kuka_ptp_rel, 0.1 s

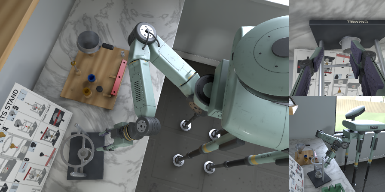R joints 30 106 -74 142 -113 88 -82, 586 270 82, 66 29 -70, -34 94 7, 50. Torso joints 593. Base. Camera 428 382 1045, 4 -34 -94, -97 -26 5

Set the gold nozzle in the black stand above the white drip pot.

PTP_REL {A1 2.63, A2 -0.89, A3 1.67, A4 -1.94, A5 4.57, A6 -0.12, A7 -3.13}
